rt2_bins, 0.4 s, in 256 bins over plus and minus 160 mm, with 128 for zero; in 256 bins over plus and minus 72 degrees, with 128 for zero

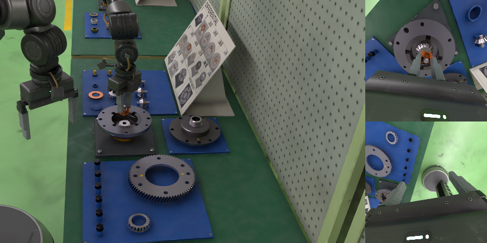R 420 -361 311, 0 0 -100, -73 -69 0, 110. L 543 63 115, 0 0 -100, 57 82 0, 25. Base. Camera 707 -1318 987, 2 83 -55, 100 3 9

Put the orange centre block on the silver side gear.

0 128 128 128 128 128 128 0 130 123 110 128 128 129 209 128 128 128
